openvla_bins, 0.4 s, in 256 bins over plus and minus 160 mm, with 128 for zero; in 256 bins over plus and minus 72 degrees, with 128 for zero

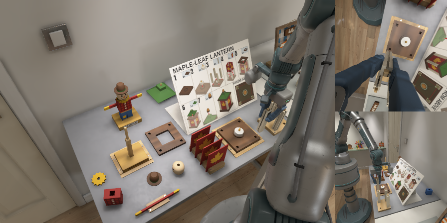R 374 11 951, 1 68 73, -51 -63 59, 19. Base. Camera 852, -1 -68 -73

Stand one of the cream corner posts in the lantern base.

128 129 129 128 128 128 26 128 128 128
